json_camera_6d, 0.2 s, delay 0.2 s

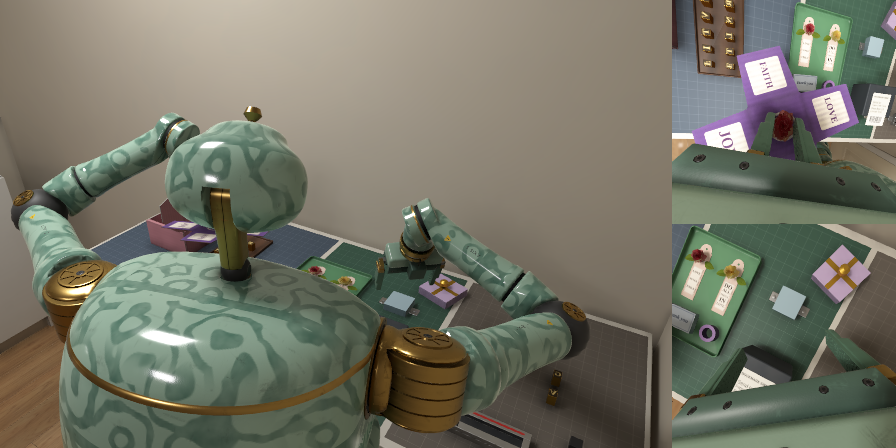R 153 126 1072, -6 62 78, 99 -7 13, 110. L -264 -10 1076, 25 78 57, 80 17 -58, 26. Base. Camera 779, 1 -87 -49
{"right": {"position": [0.153, 0.126, 1.072], "rotation": [-0.135, -0.780, 0.612, 0.989, -0.071, 0.128], "gripper": 0.110}, "left": {"position": [-0.264, -0.010, 1.076], "rotation": [0.553, -0.597, 0.582, 0.796, 0.171, -0.581], "gripper": 0.026}, "base": [0.000, 0.000, 0.000]}

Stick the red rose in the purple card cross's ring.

{"right": {"position": [0.153, 0.126, 1.072], "rotation": [-0.135, -0.779, 0.612, 0.989, -0.070, 0.129], "gripper": 0.110}, "left": {"position": [-0.161, 0.013, 1.081], "rotation": [0.633, -0.646, 0.427, 0.710, 0.265, -0.652], "gripper": 0.022}, "base": [0.000, 0.000, 0.000]}
